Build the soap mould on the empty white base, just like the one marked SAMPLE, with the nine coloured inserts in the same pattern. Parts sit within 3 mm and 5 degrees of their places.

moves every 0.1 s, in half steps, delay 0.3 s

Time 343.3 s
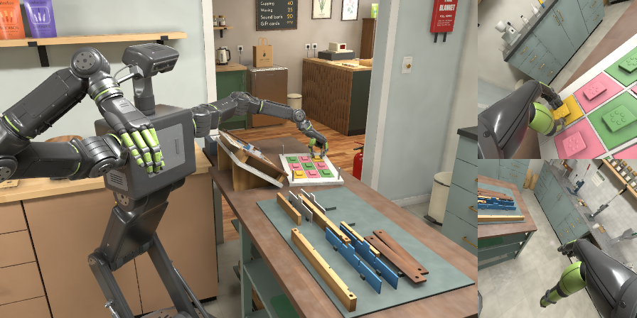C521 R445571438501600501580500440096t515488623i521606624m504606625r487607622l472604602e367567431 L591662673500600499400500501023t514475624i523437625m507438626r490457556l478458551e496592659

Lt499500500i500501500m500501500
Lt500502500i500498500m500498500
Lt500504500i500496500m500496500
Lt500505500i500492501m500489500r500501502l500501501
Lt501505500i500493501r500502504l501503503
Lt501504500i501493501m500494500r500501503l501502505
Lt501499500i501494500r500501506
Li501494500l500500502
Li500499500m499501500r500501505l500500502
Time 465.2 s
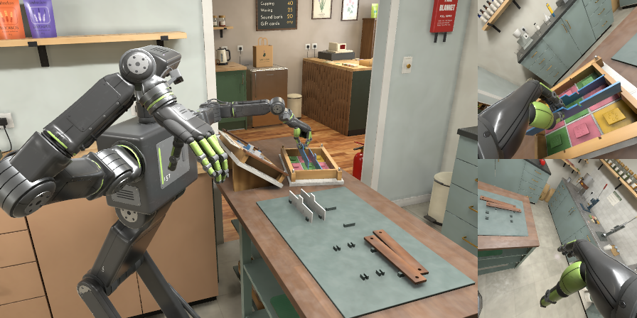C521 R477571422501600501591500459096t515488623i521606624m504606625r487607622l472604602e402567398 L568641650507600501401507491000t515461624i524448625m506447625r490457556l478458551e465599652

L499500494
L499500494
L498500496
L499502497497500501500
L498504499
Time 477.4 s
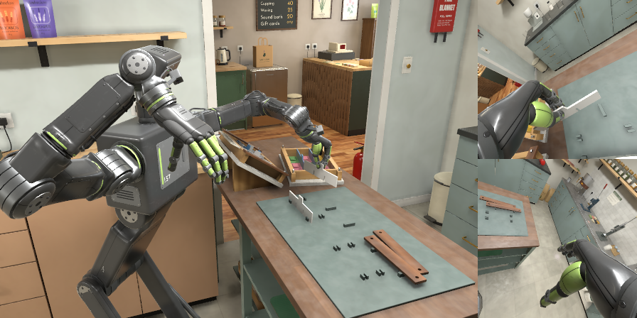C521 R477571422501600501591500459096t515488623i521606624m504606625r487607622l472604602e402567398 L573631575499600500416499445000t515460624i524446626m506446625r490458556l478458551e513586628

L519498609503462499500
L514498610503462499500
L509498609504464498500
L502498609504464498500
L496498610503462499500
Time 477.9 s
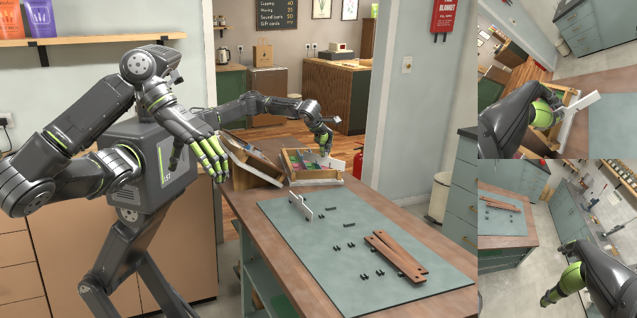C521 R477572422501600501591500459096t515488623i521606624m504606625r487607622l472604602e402567398 L582631607500600501445501417000t515460624i524446626m506446625r490458556l478458551e507588633

L490498609503464499500
L486498608503464499500
L480500607503464499500
L476504604503466499500
L474514593503470499500
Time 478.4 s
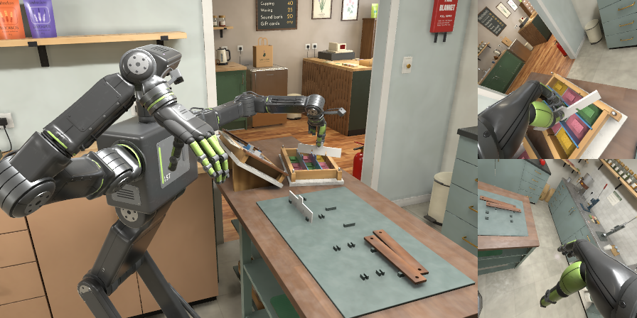C521 R477571422501600501591500459096t515488623i521606624m504606625r487607622l472604602e402567398 L581631635499600503473503404000t515460624i524446626m506446625r490458556l478458551e503589637

L474522579503474499500
L482526548503482499500
L491524521
L496514502
hold
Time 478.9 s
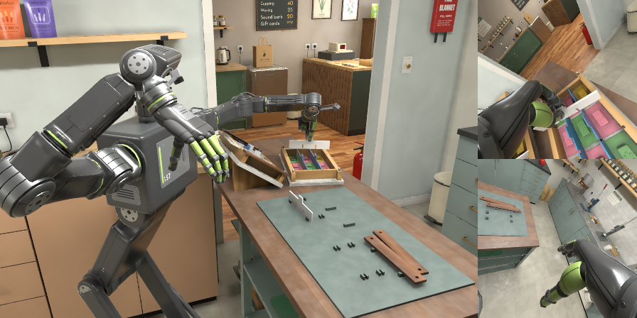C521 R478571423501600501591500459096t515488623i521606624m504606625r487607622l472604602e402567398 L576635660498600504502504400000t515460624i524446626m506446625r490458556l478458551e500591639

L497496498
hold
hold
hold
hold
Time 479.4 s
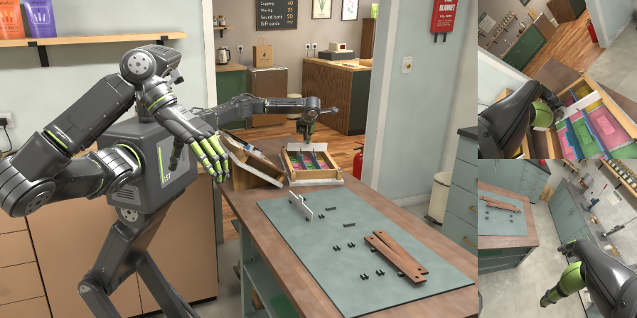C521 R478571422500600501591500459096t515488623i521606624m504606625r487607622l472604602e402567398 L575638661498600505503505400000t515460624i524446626m506446625r490458556l478458551e500591639

hold
hold
L498494496
hold
L497496498
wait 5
L498500499
L497504501500498500500
L497506501
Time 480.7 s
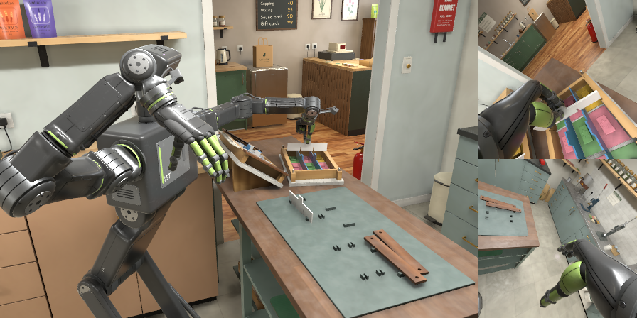C521 R478571422500600501591500459096t515488623i521606624m504606625r487607622l472604602e402567398 L575638661498600505503505400000t515460624i524446626m506446625r490458556l478458551e500591639

L497508501501498503500
L497508501
L497506501
L497506501
L496506499
